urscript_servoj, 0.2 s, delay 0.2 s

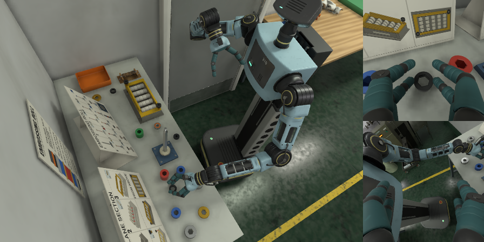R joints 66 28 -37 124 111 -87 106, 293 22 1212, -26 73 -63, 91 -3 -41, 112, tips 19 -66 131, 19 66 131, -19 66 131, -19 -66 131. L joints 6 31 -7 81 40 -27 81, 609 367 813, 84 -8 -54, -9 -100 1, 28, tips 19 22 131, 19 -22 131, -19 -25 132, -19 25 132. Torso joints 731. Base. Camera 719 673 1893, -19 -52 -83, -97 25 7
servoj([1.1475, 0.4948, -0.6501, 2.1631, 1.9356, -1.5155, 1.8429]) # right
rq_move(0) # right
set_thumb([0.019, -0.066, 0.131]) # right
set_index([0.019, 0.066, 0.131]) # right
set_middle([-0.019, 0.066, 0.131]) # right
set_ring([-0.019, -0.066, 0.131]) # right
servoj([0.0993, 0.5488, -0.1261, 1.4112, 0.6903, -0.4674, 1.4217]) # left
rq_move(192) # left
set_thumb([0.019, 0.022, 0.131]) # left
set_index([0.019, -0.022, 0.131]) # left
set_middle([-0.019, -0.025, 0.132]) # left
set_ring([-0.019, 0.025, 0.132]) # left
set_torso([0.731])
set_base([0.000, 0.000, 0.0000])

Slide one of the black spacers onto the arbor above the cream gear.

servoj([0.0794, 0.6707, -0.0936, 1.7520, 0.7477, -0.7332, 1.5008]) # left
rq_move(190) # left
set_middle([-0.019, -0.017, 0.130]) # left
set_ring([-0.019, 0.017, 0.130]) # left
